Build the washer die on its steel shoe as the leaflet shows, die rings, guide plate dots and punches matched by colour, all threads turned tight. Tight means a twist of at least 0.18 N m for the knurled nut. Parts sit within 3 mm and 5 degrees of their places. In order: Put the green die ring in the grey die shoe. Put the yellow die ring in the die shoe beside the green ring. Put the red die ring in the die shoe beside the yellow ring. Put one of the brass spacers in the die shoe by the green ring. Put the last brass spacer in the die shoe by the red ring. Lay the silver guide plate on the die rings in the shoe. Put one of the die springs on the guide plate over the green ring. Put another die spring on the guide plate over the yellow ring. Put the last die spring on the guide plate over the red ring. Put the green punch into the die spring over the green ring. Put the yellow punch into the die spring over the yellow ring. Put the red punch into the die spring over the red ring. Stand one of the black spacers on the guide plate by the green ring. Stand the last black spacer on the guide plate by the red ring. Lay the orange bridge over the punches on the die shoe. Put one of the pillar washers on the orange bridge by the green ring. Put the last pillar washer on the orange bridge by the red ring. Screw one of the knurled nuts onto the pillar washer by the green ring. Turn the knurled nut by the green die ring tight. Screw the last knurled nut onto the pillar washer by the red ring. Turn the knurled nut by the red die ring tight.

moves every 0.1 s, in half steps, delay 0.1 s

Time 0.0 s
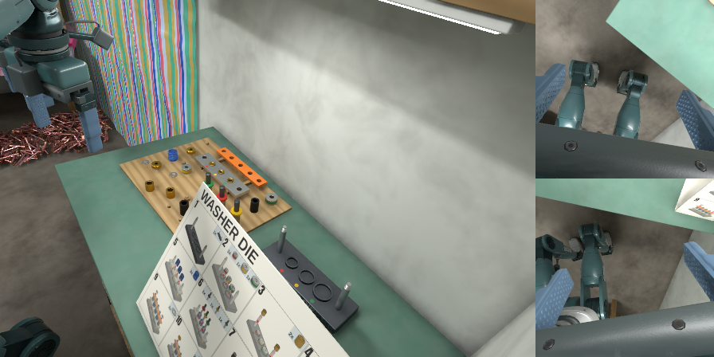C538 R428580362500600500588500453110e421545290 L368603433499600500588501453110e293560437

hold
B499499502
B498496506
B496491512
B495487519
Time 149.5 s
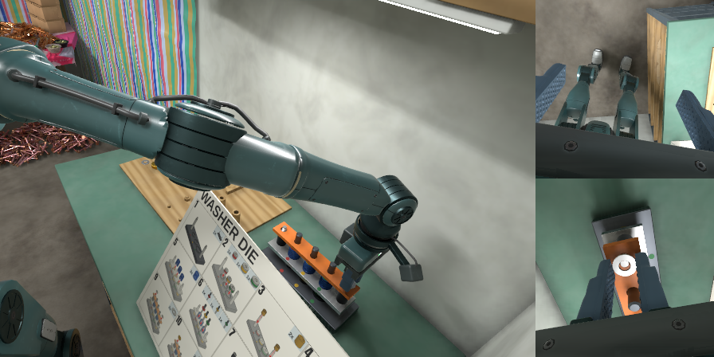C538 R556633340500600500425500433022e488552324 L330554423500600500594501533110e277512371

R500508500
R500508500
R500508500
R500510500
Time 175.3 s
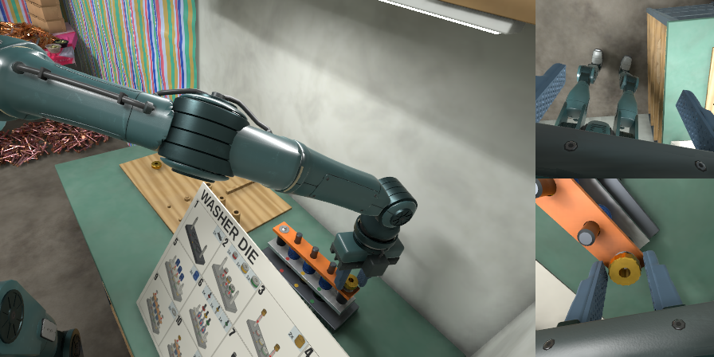C538 R556634340500600500595500531037e488551326 L330554423500600500594501533110e276512371

R500500500500392500500
R500500500500392500500
R501500502500390500500e496510493
R499500498500390500500
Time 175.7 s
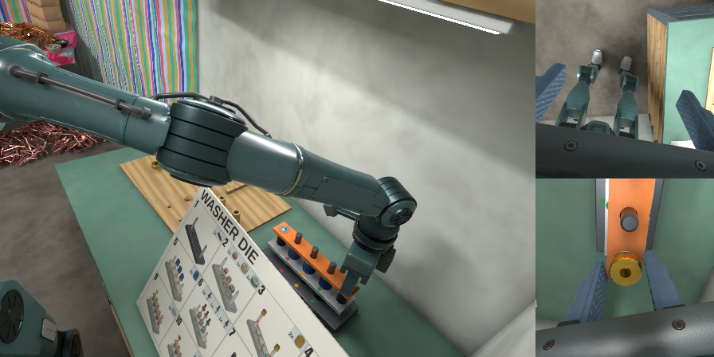C538 R556634341500600500542500591037e488551325 L330554423500600500594501533110e276512371

R500500500502390499500
R500498500502390499500
R500500500500390500500
R500500500499390498500
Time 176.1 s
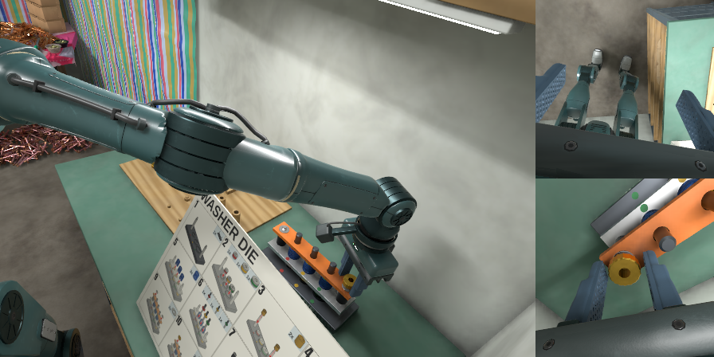C538 R556634340500600500471500596037e487553324 L330554423500600500594501533110e277512371

R501500502500390500500
R499500498500390500500
R498500501502390499500
R500500500502390499500
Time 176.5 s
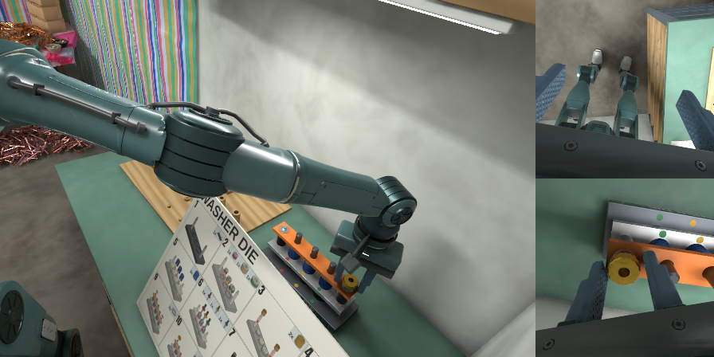C538 R556634341500600500406500534037e487554324 L330554423500600500594501533110e277512371

R500500500500390500500
R501500502500390500500
R500498500500392500500
R500498500500392500500
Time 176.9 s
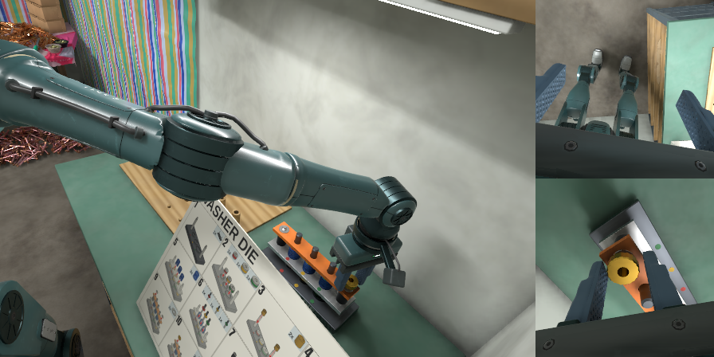C538 R556634340500600500411500454037e487555323 L330554423500600500594501533110e277512371

R500500500500390500500e494508496
R498500501502390499500
R500500500502398499500
R499500498499436498500
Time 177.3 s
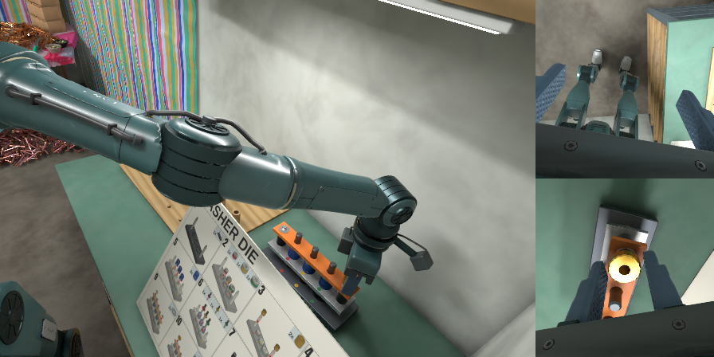C538 R556633341500600500473500404037e487556322 L330555423500600499594501533110e277512371

R500500500500476500500
hold
R501500502500500500483
hold
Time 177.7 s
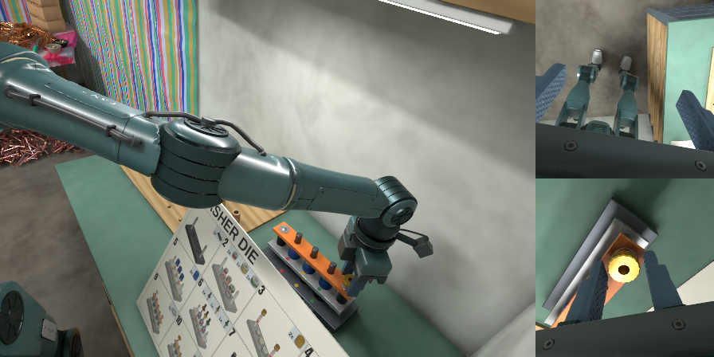C538 R556633340500600500502500400037e487556322 L330554423500600500594501533110e277512371

hold
hold
R500500500500508500500
R500500500500548500500
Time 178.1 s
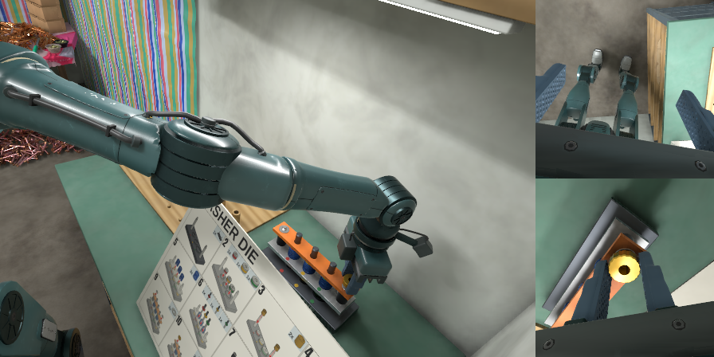C538 R556633340500600500502500400029e487556322 L330554423499600500594501533110e277512371

R500500500500588500500
R500500500500606500500
R500500500500610500500
R499500498501612502500
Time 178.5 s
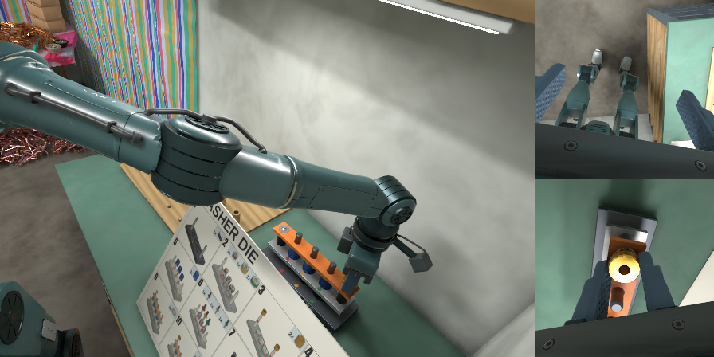C538 R556633341500600500459500409029e487555322 L330554423499600500594501533110e277512371

R499500498501612502500e501502502
R499500498498610501500
R497500499499610503500
R497500499499612503500
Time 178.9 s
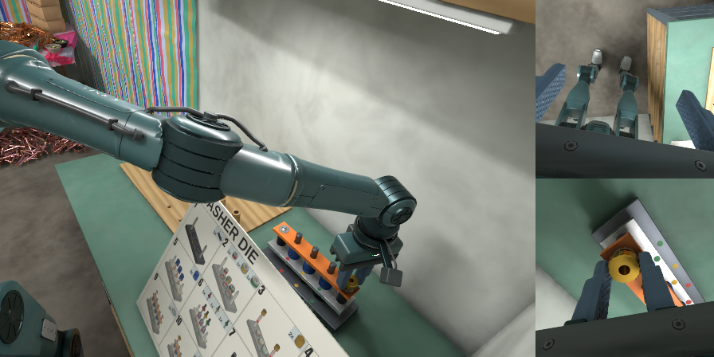C538 R556633341501600500402501479029e487555323 L330554423499600500594501533110e277512371

R497500497499612503500
R497500497501612502500
R495500498501612502500
R495500498499610503500
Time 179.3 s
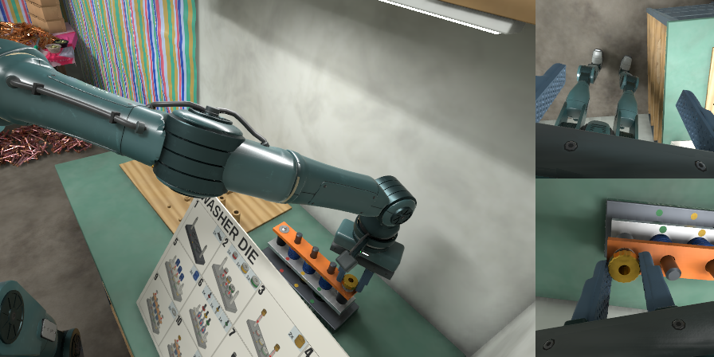C538 R557633341501600500413501550029e487553323 L330555423499600499594501533110e277512371

R496500499499610504500e499502504
R496500499501612504500
R494500500501612502500
R494500500501610502500
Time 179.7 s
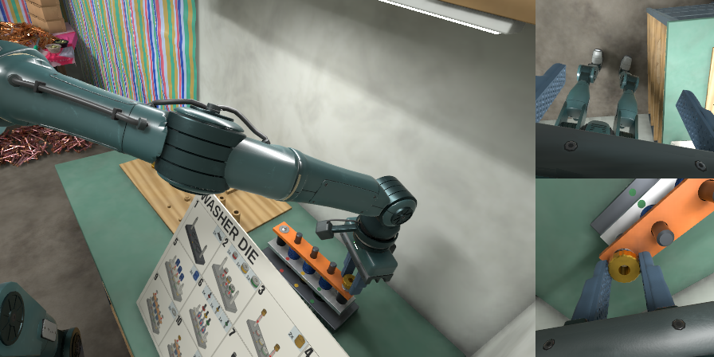C538 R557634340501600500489500599029e488553324 L330555423499600499594501533110e277512371

R494500500501610502500
R494500502501612502500
R494500502503612501500
R494500502503610501500
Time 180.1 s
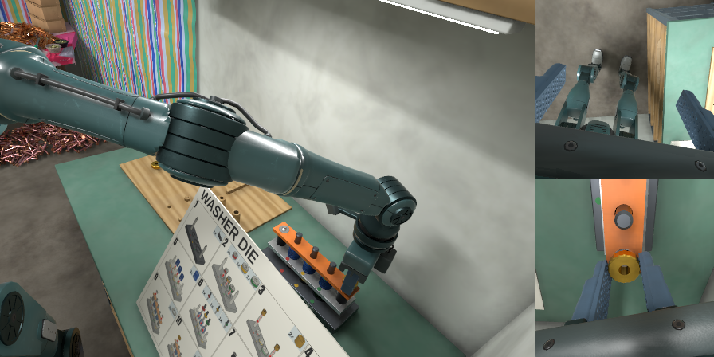C538 R557634340501600499566500575029e488551325 L330554423499600500594501533110e277512371

R495500504501610502500e501500504
R497500503501610502500
R497500503503612501500
R497500503501612502500
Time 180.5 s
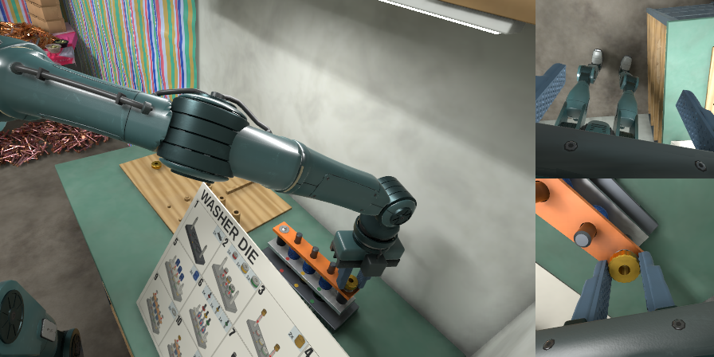C538 R556634340500600499600500502029e488550326 L330554423499600500595501533110e277512371

R497500503501610502500
R499500504501610502500
R499500504501604502500
R499500503502566499500
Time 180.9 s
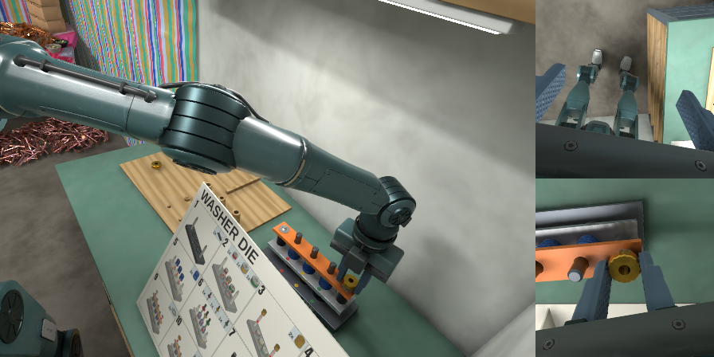C538 R556634340500600499569499427029e489548328 L330554423500600500594501533110e277512371

hold
hold
hold
R501500502501500502510
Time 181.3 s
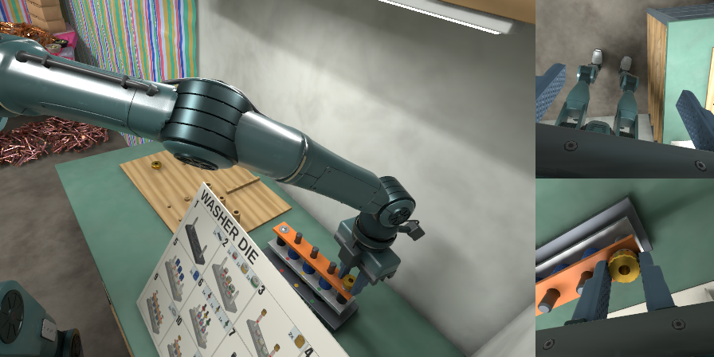C538 R556634340500600499545499411029e489547328 L330554423499600500594501533110e277512371

R501500502501500502508
R501500502502500499500
hold
R499498498500476500500
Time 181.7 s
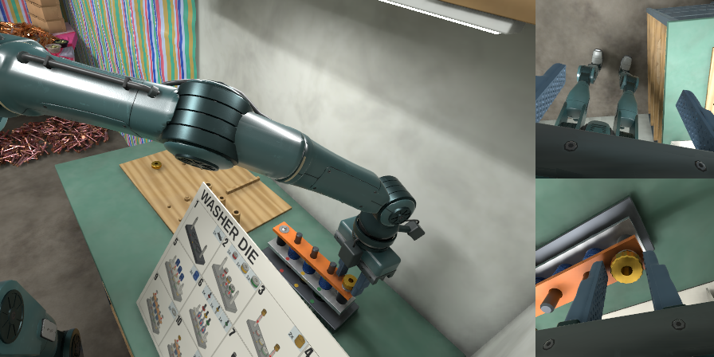C538 R556634341500600500545500411037e489548328 L330554423500600499594501533110e276512371

R500500500500430500500
R500500500500400500500
R499500498500390500500
R499500498500390500500
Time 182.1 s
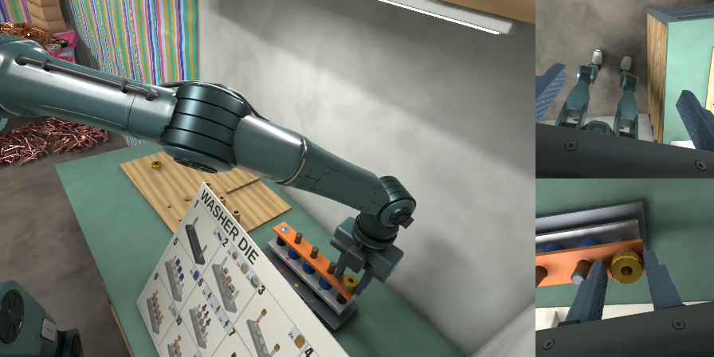C538 R556634341500600500579500438037e489548327 L330554423500600500594501533110e277512371

R500500500499390498500e498510488
R500500500501388497500
R500500500500388500500
R500500500500390500500
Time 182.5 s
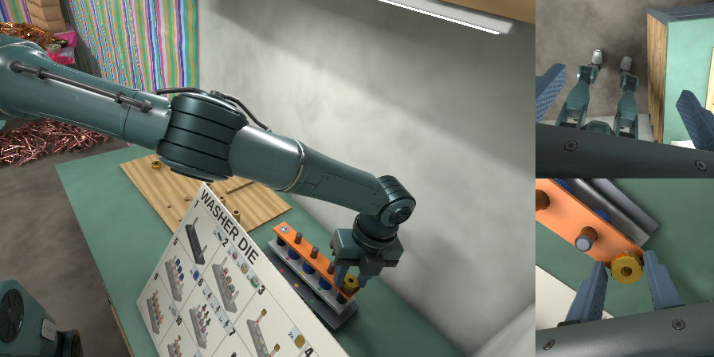C538 R556634341500600500600500506037e488550325 L330554423500600500595501533110e276512371

R501500502500390500500
R499502498500388500500
R500500500500388500500
R500500500502390499500
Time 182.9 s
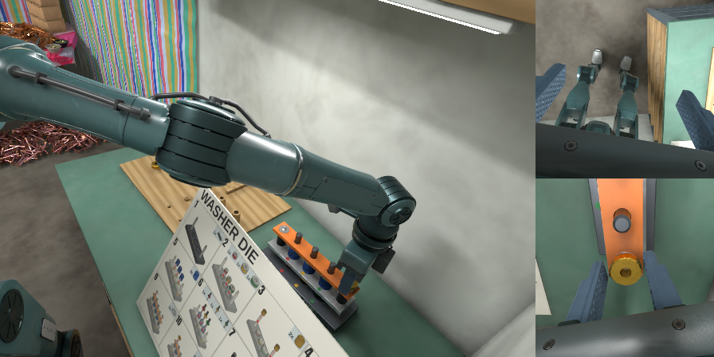C538 R556634341500600500562500578037e488551325 L330555423499600499594501533110e276512371

R500500500502390499500
R500500500499390498500
R500500500499388498500
R500500500500388500500
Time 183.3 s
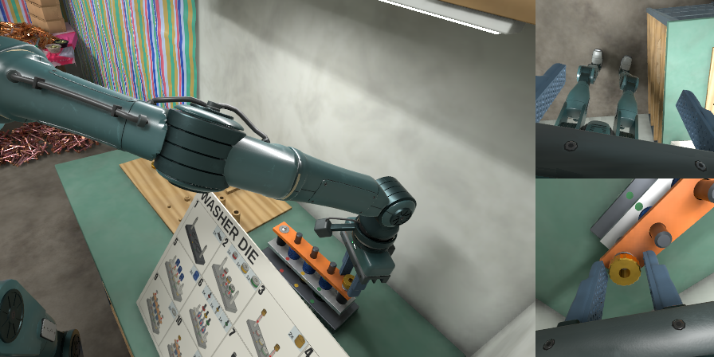C538 R556634341500600500474500597037e488552324 L330554423500600500594501533110e276512371

R500500500500390500500e498516494
R500500500500390500500
R499500498500388500500
R500500500500388500500
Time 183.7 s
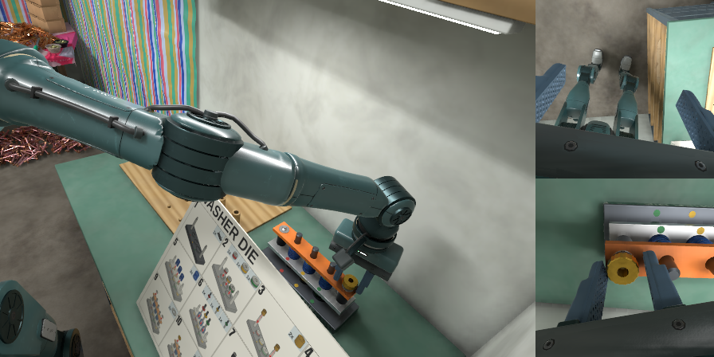C538 R556634341500600500411500546037e487555323 L330555423500600499594501533110e277512371

R501502502502390499500
R501500502502390499500
R499500498500388500500
R499500498500388500500
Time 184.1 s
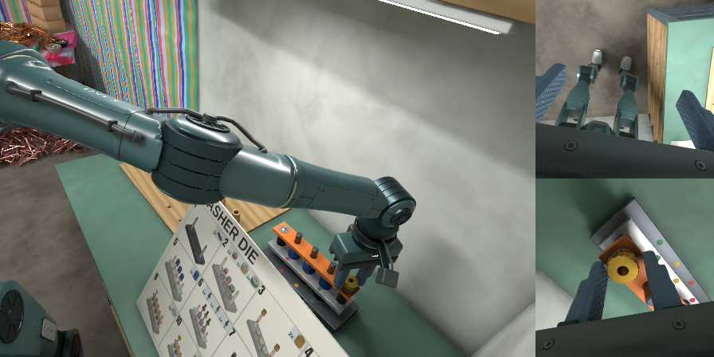C538 R556634341500600500406500465037e487555323 L330554423500600500594501533110e277512371

R500500500500390500500
R500500500500390500500
R500500500500388500500
R500500500500414500500
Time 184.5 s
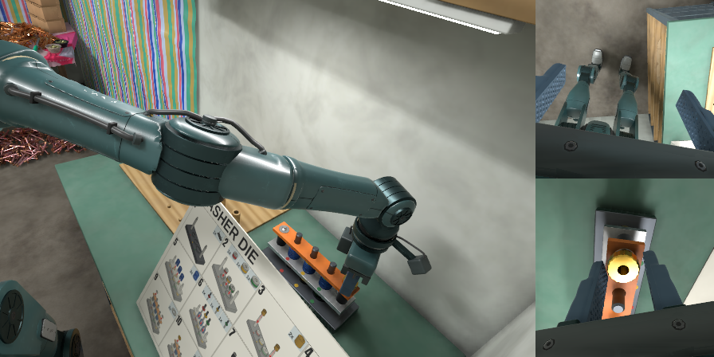C538 R556634341500600500463500407037e487556323 L330554423500600500594501533110e277512371

R500500500500458500500
hold
hold
R500500500500502500483
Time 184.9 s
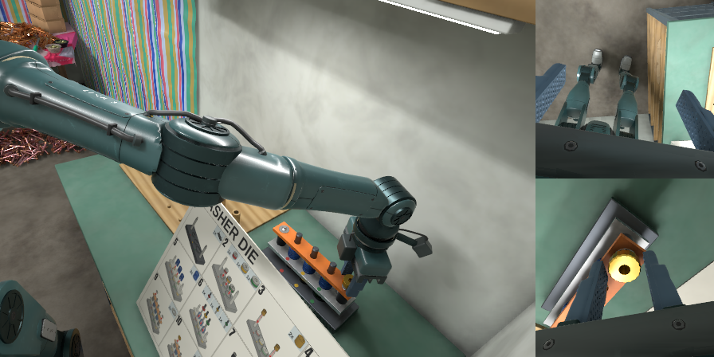C538 R556634341500600500502500400037e487556323 L330554423500600500594501533110e277512371

hold
hold
hold
R500500500500524500500
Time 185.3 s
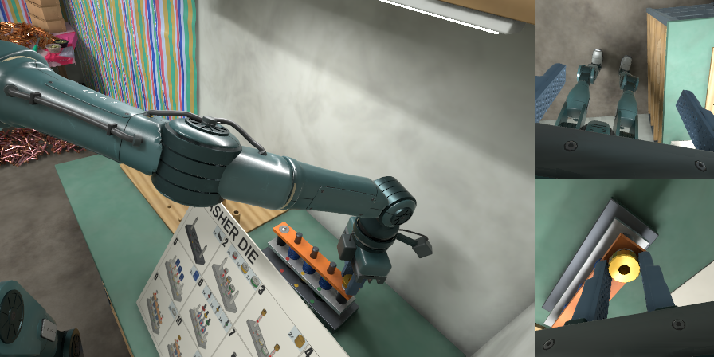C538 R556634340500600500501500400028e487556323 L330554423500600500594501533110e277512371

R500500500500568500500
R500500500500600500500
R500500500500610500500e499502498
R500500500500612500500
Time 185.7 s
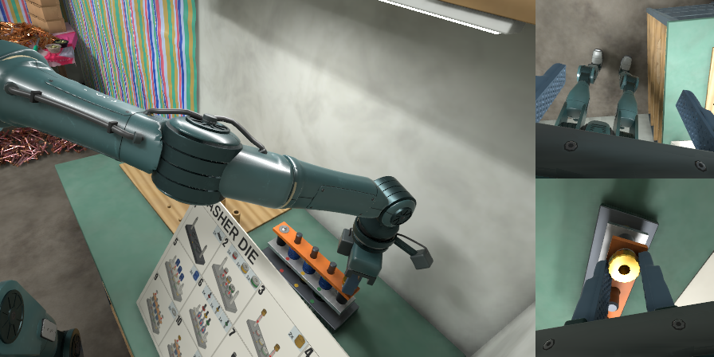C538 R556634341500600500469500405028e487555323 L330554423500600500594501533110e277512371

R499500498500612500500
R499500498500610500500
R499500498501610502500
R497500497501612502500
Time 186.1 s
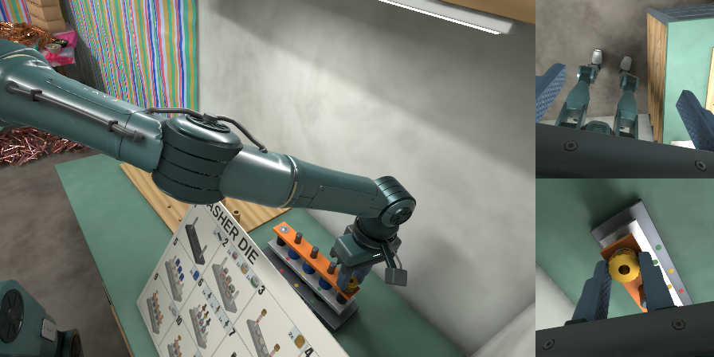C538 R556634341500600500405500469028e487555323 L330555423499600499594501533110e276512371

R497500497499612503500
R497500497499610503500
R495500498499610503500
R495500498499612503500
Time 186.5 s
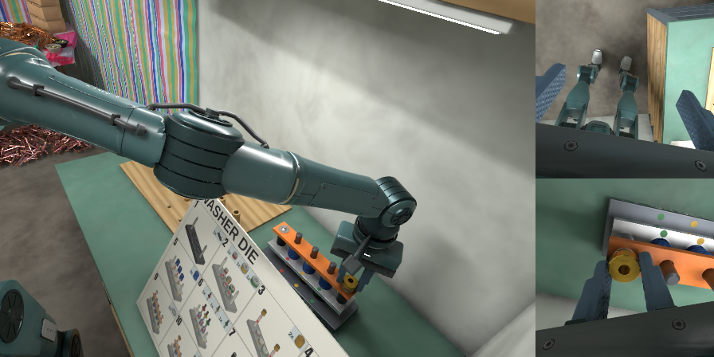C538 R557634341501600500413500549028e487554323 L330555423499600499594501533110e276512371

R495500498499612503500e500500500
R495500498501612502500
R494500500501612502500
R494500500501610502500
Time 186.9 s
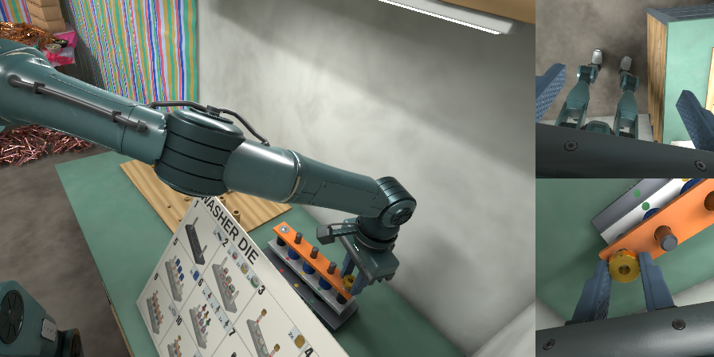C538 R557634341501600500468500595028e487553323 L330555423499600499594501533110e277512371

R494500500501610504500
R494500502501612504500
R494500502501612502500
R494500502501610502500
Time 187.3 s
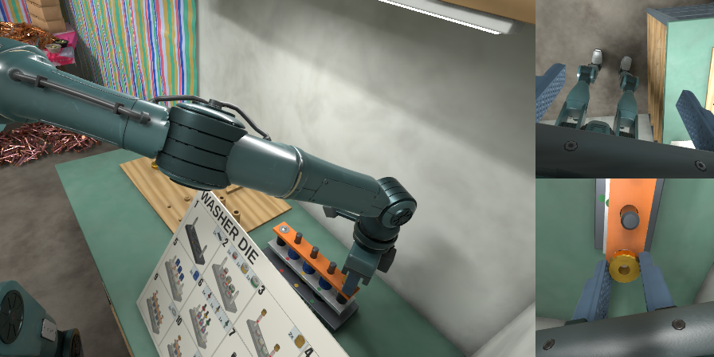C538 R557634340501600500549500587028e488552325 L330554423499600500594501533110e277512371

R495500504501610502500
R495500504501610502500
R497500503501610502500e499498503
R497500503501610502500
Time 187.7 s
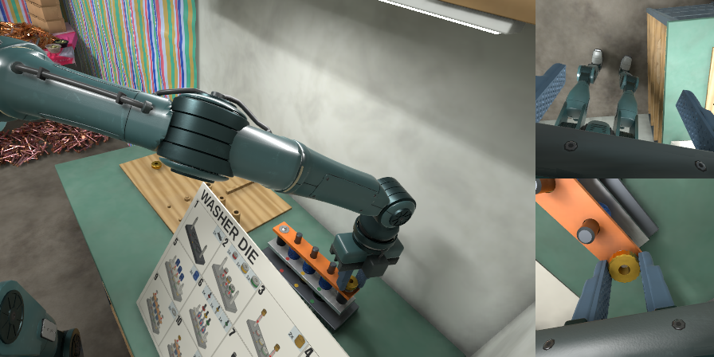C538 R556634340501600499599499513028e488550326 L330554423499600500594501533110e277512371

R497500503501612502500
R498500505503612501500
R499500504503610501500
R499500504503586501500
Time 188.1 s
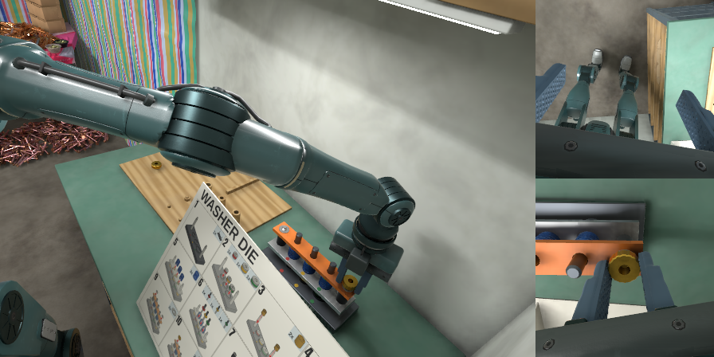C538 R556634340500600499576499435028e489549327 L330554423500600500594501533110e277512371

R499500503501542502500
hold
R501500502502502499500
R501500502502500499500
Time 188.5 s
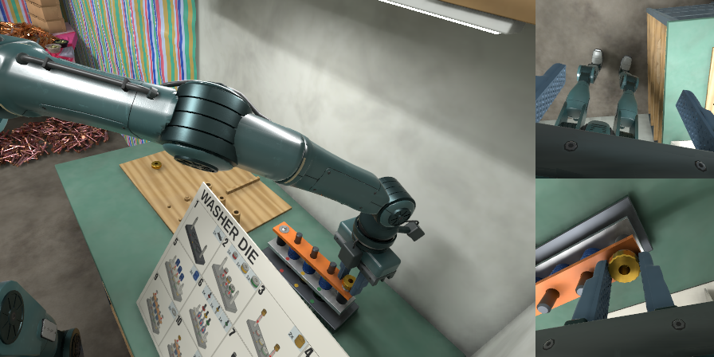C538 R556634340500600499545499411028e489548328 L330554423499600500594501533110e277512371

hold
R501500502502500499510
R501500502502500499509
hold
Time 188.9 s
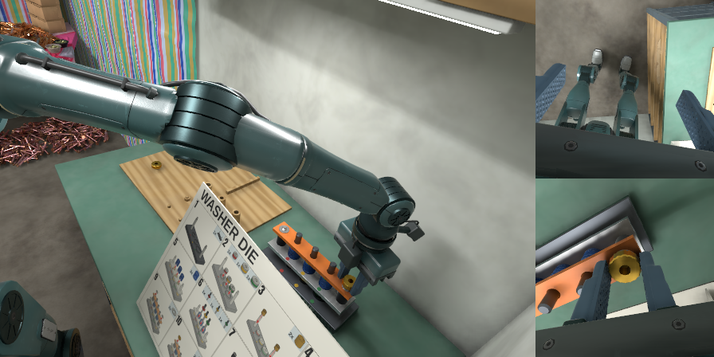C538 R556634341500600500545500411034e489548328 L330554423500600500594501533110e277512371

hold
R500500500500474500500
R500500500500430500500
R499500498500400500500
